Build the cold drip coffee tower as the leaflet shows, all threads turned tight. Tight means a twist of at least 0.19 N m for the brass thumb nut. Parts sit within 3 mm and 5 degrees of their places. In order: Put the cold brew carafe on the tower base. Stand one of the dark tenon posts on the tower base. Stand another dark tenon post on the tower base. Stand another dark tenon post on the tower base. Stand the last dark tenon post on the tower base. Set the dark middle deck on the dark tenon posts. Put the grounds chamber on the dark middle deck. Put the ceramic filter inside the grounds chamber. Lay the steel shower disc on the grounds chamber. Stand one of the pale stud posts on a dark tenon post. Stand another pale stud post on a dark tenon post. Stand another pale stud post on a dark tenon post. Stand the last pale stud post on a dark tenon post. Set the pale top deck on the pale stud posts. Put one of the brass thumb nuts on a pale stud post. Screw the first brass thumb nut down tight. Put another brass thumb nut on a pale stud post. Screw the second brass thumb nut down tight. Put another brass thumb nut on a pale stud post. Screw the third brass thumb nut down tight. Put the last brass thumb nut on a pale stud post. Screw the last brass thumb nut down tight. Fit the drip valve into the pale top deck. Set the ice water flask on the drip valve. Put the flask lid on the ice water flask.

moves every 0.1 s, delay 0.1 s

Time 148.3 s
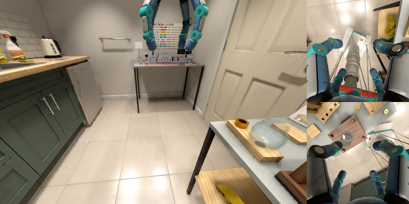C529 R596474251500600500403500476078t500454623i545500623m500546623r454500623e637448198 L503498309500600500569500572077t500545623i545500623m500454623r454500623e432451319 E521529

E350482
E343481
L500499499 E347481
R501499499 E360482
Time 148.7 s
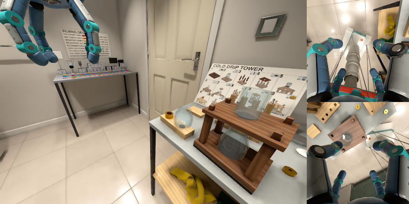C524 R564476301500600500434500425078t500454623i545500623m500546623r454500623e628450281 L455500296500600500516500599077t500545623i545500623m500454623r454500623e391453264 E487525

L500499499 E382485
E412489
E447493
hold
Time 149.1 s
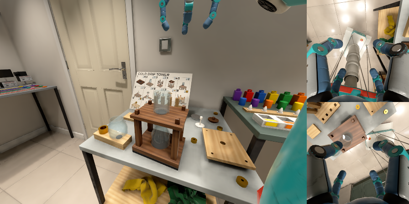C520 R516478323500600500482500402078t500454623i545500623m500546623r454500623e581452339 L425502262500600500462500593077t500545623i545500623m500454623r454500623e386455202 E455521

hold
hold
hold
hold
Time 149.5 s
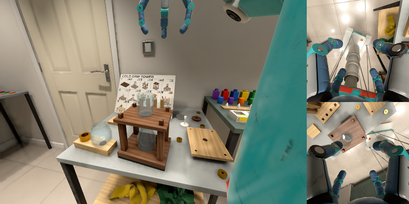C520 R507478324500600500491500400078t500454623i545500623m500546623r454500623e570452345 L422502255500600500454500589077t500545623i545500623m500454623r454500623e389455191 E450520

hold
R501491500t500504500i497500500m500497500r504500500e501494498 L499491496
R503486503t500512500i488500500m500488500r512500500e504490496 L498484490500499500500
R510498511500502500500t500512500r512500500e517496494 L495483482500496500500
